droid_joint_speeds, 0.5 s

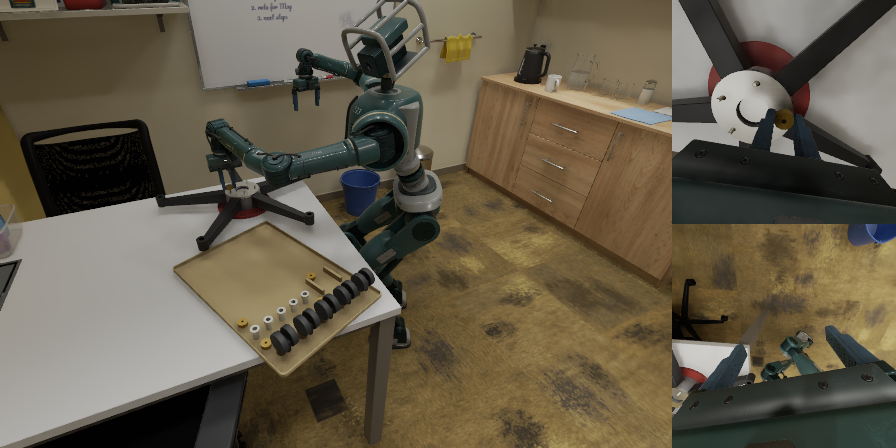R joints 112 80 -89 110 -79 110 -104, 368 -401 232, 1 0 -100, -70 -72 -1, 110. L joints 80 22 -70 67 75 -101 161, 575 147 103, 0 0 -100, 87 49 0, 25. Torso joints 252. Base. Camera 84 1297 733, 8 -83 -56, -100 -9 -1

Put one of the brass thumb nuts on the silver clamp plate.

[0.00, 0.00, 0.00, 0.00, 0.00, 0.00, 0.00, 0.00, -0.01, -0.01, 0.00, -0.03, -0.01, 0.02, -0.02, 0.82, 0.000, 0.000, 0.000, 0.000]
